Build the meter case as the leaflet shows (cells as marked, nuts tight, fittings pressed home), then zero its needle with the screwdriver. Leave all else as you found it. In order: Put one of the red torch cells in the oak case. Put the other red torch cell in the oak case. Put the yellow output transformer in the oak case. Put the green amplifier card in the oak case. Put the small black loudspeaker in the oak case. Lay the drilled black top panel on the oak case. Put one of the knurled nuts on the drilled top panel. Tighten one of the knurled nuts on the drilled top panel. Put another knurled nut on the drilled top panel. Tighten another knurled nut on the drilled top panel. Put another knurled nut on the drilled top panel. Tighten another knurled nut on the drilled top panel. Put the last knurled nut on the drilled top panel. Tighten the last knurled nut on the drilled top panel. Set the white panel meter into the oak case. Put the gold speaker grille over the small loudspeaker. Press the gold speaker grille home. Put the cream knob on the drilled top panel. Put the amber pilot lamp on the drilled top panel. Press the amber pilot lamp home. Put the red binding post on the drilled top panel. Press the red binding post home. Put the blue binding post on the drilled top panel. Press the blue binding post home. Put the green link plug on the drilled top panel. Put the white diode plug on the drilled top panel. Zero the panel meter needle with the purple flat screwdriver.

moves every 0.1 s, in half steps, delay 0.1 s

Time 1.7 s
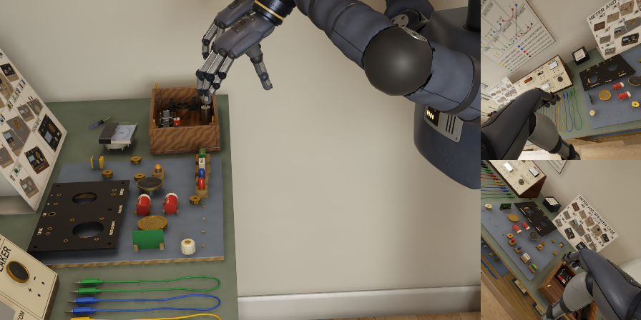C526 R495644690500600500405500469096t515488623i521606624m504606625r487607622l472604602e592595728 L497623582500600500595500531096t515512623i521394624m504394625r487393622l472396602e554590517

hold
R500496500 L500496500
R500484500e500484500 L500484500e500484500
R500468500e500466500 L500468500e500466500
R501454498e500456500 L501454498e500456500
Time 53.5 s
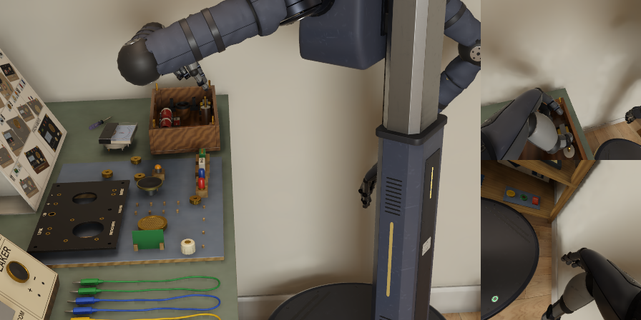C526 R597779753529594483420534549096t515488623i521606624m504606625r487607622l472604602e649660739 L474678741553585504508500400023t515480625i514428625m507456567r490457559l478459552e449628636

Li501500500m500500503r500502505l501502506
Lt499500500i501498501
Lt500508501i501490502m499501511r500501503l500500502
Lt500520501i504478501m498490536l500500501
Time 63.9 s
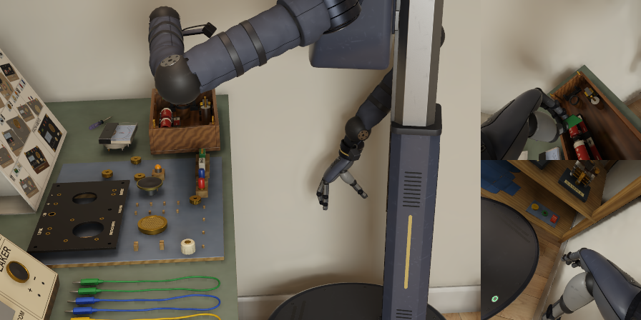C526 R569779758533594496407534513096t515488623i521606624m504606625r487607622l472604602e622661765 L457670722495600506506507400000t515460624i524448625m506447625r490458556l478458551e470629613

L505492608503498502500
L506498606
L506506603
L502526588503500502500
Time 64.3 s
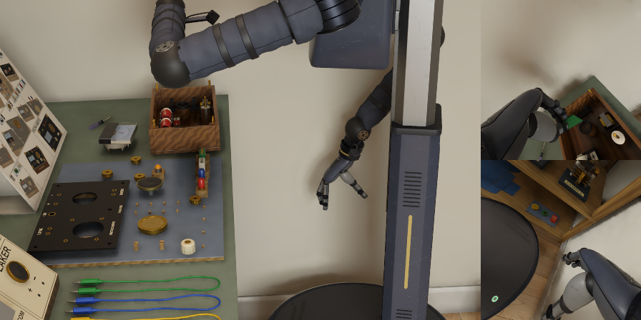C526 R569779758533594496407534513096t515488623i521606624m504606625r487607622l472604602e622661765 L458669745495600507506508400000t515460624i524448625m506447625r490458556l478458551e466630635

L502552562
L503564532
L500556510
L499538502
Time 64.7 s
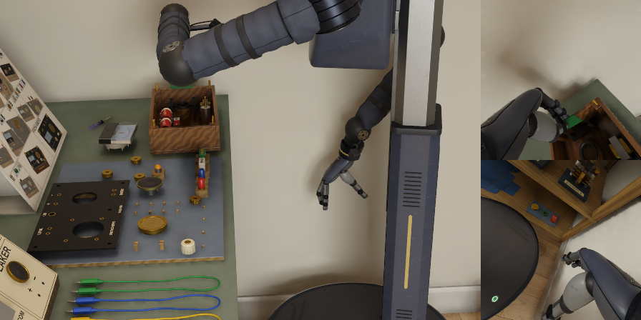C526 R569779758533594496407534513096t515488623i521606624m504606625r487607622l472604602e622661765 L459679757494599508506508401000t515460624i524448625m506447625r490458556l478458551e468634649

hold
hold
L500500497
hold
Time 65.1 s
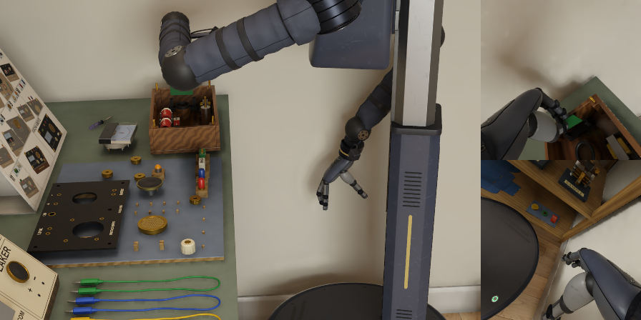C526 R569779758533594496407534513096t515488623i521606624m504606625r487607622l472604602e622661765 L459682757494599509506509401000t515460624i524448625m506447625r490458556l478458551e469637649

L500502497499498502500
L501506498
L503506500499498502500t501489496i499505499r500499500
hold
